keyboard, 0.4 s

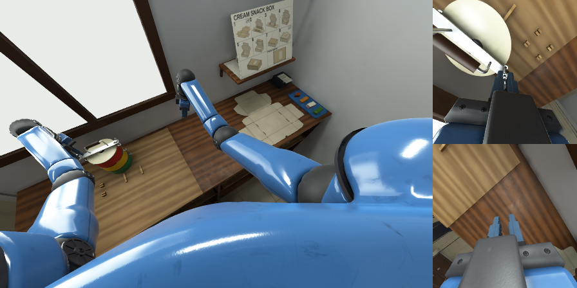R -177 615 548, -21 98 0, -6 -1 100, 20. L -696 657 310, 0 100 0, -45 0 -89, 10. Base. Camera 893, 0 87 49, 100 0 0

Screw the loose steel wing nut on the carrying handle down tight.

L> z35
